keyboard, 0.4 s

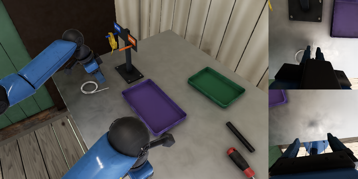R -14 539 203, 2 100 9, 55 7 -83, 94. L -165 596 639, 29 95 12, 41 -1 -91, 22. Base. Camera 1521, -2 73 69, 100 3 0

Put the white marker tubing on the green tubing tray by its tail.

L> d2 f38 s3 i1 e2
